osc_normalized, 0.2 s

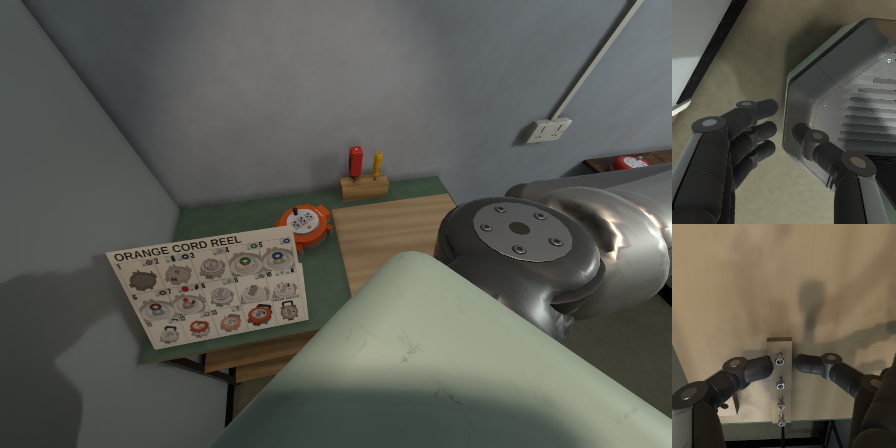R 80 -633 824, 3 -2 -100, 85 -52 3, 18, tips 0 -18 128, 23 103 129, 0 17 131, -23 98 133. L 120 283 435, 1 -1 -100, 1 -100 1, 13, tips 0 17 145, 23 -15 147, 0 -15 147, -23 -15 147. Base. Head -46 52. Camera 103 -56 1539, 43 -44 -79, -72 -70 0

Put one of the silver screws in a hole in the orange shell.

[-0.009, 0.001, 0.006, 0.000, 0.000, 0.000, 0.79, 0.000, 0.026, 0.004, 0.000, 0.000, 0.000, 0.000, -0.019, 0.002, 0.000, 0.000, 0.000, 0.000, 0.000, 0.000, 0.000, 0.000, 0.000, 0.78, 0.000, 0.000, 0.000, 0.000, 0.000, 0.000, 0.000, 0.000, 0.000, 0.000, 0.000, 0.000, 0.000, 0.000, 0.000, 0.000, 0.000]
